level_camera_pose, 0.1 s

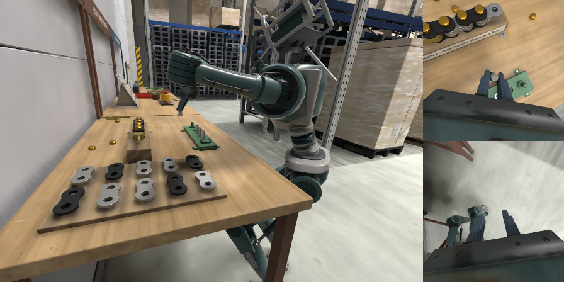R 311 141 1374, -1 100 0, 63 0 78, 38. L -140 161 897, -47 87 14, 29 0 96, 16. Base. Camera 307, 1 33 94, 100 -4 0
R578535594499600500563500578038 L465540474453587514529500596016 B500500500

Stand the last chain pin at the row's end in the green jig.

L473542484453587514529500596000
